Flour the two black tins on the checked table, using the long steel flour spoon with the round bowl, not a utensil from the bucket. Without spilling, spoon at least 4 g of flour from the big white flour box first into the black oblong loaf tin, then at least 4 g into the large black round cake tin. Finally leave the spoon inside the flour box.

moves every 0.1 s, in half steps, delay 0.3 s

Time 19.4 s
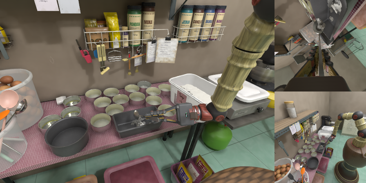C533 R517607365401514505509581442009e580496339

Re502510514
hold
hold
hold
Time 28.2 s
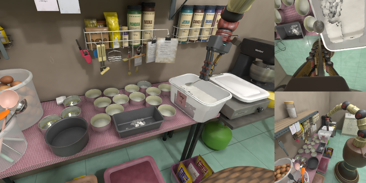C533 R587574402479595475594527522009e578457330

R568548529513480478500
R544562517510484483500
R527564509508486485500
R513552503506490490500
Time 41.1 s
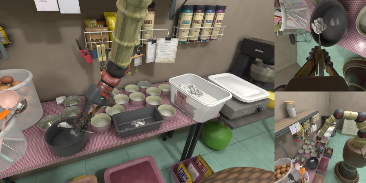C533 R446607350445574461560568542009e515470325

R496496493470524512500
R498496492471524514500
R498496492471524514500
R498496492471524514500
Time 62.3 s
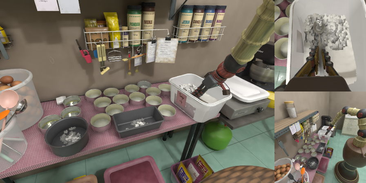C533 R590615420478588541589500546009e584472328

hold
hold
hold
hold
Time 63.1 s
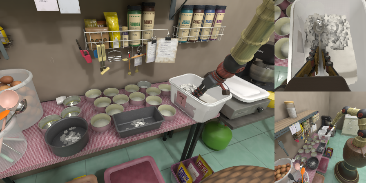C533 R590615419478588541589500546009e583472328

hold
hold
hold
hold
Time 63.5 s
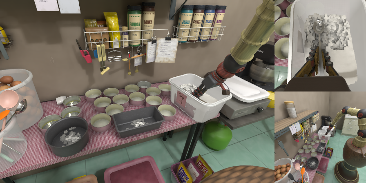C533 R590615419478588541589500546009e583472328

R499496498500500500525
hold
hold
hold
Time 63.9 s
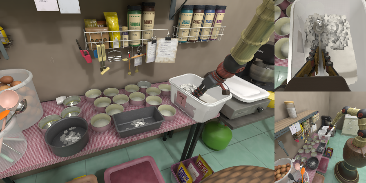C533 R590615419478588541589500546009e583472328

hold
hold
hold
R499490496
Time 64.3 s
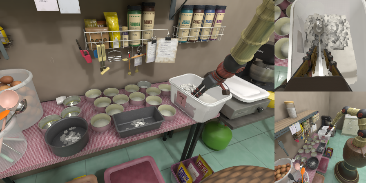C533 R590615419478589541589501546028e583472328

R498480494
R502462491
R503446489500500500540
R506424486500500500540
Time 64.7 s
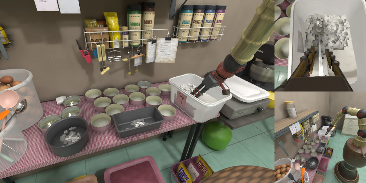C533 R590614419478588541589500546034e583471328

R507408481500500500540
R511392478500500500540
R511386474500500500540
R513382473500500500540
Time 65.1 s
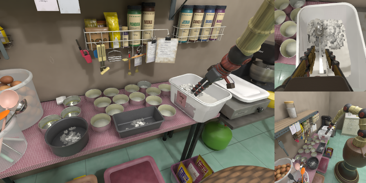C533 R591602417479588542589500545035e583464324

R513384472498500501533
R511392474
R513404478
R510426483
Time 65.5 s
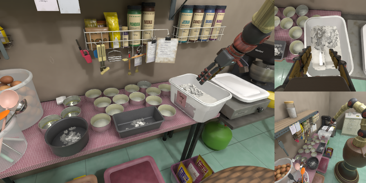C533 R593580412479588542589500545065e580449313

R505448488
R500474492
hold
R499496496
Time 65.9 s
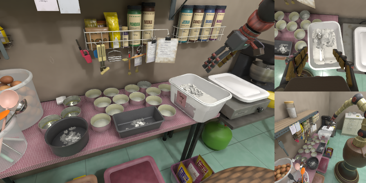C533 R596563409479588542589500545085e578439303

hold
hold
hold
hold
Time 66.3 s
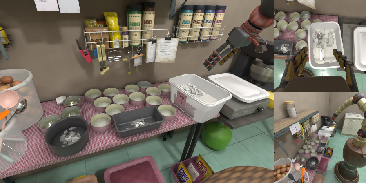C533 R596561408478588541589501545085e578438301

hold
hold
hold
hold
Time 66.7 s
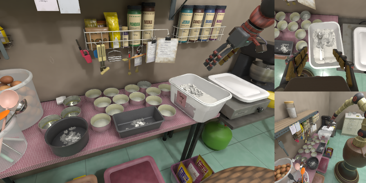C533 R596561408478588541589501545085e578438301

hold
hold
hold
hold
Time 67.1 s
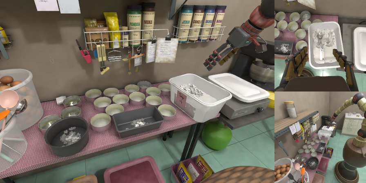C533 R596561408478588541589501545085e578438301

done
